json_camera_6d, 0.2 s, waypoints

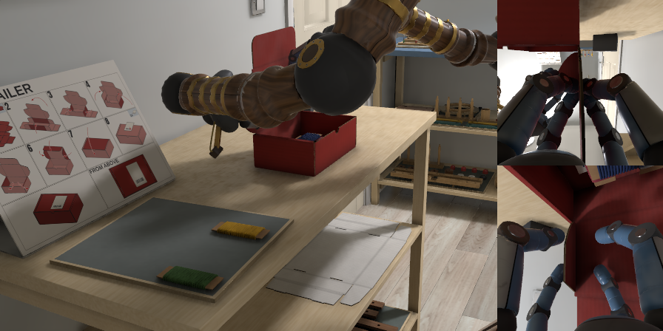R 156 -203 1506, -38 49 79, -89 -43 -16, 67, tips 0 -43 179, 43 -1 179, 1 44 179, -39 0 178. L 16 -137 1406, 50 0 87, -69 60 40, 2, tips 0 10 176, 11 -1 176, 1 -11 176, -10 1 177. Base. Camera 485, -5 -94 -33
{"right": {"position": [0.156, -0.203, 1.506], "rotation": [-0.266, 0.759, -0.595, -0.887, -0.434, -0.157], "gripper": 0.067, "thumb": [0.000, -0.043, 0.179], "index": [0.043, -0.001, 0.179], "middle": [0.001, 0.044, 0.179], "ring": [-0.039, 0.000, 0.178]}, "left": {"position": [0.016, -0.137, 1.406], "rotation": [0.523, 0.798, -0.298, -0.691, 0.602, 0.400], "gripper": 0.002, "thumb": [0.000, 0.010, 0.176], "index": [0.011, -0.001, 0.176], "middle": [0.001, -0.011, 0.176], "ring": [-0.010, 0.001, 0.177]}, "base": [0.000, 0.000, 0.000]}

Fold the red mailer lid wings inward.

{"right": {"position": [0.169, -0.207, 1.516], "rotation": [-0.148, 0.759, -0.634, -0.880, -0.394, -0.266], "gripper": 0.066, "thumb": [0.000, -0.042, 0.179], "index": [0.043, -0.001, 0.179], "middle": [0.001, 0.042, 0.179], "ring": [-0.038, 0.001, 0.178]}, "left": {"position": [0.016, -0.137, 1.407], "rotation": [0.522, 0.799, -0.298, -0.692, 0.602, 0.398], "gripper": 0.000, "thumb": [0.000, -0.014, 0.157], "index": [-0.023, 0.003, 0.149], "middle": [-0.002, 0.024, 0.148], "ring": [0.026, -0.001, 0.147]}, "base": [0.000, 0.000, 0.000]}
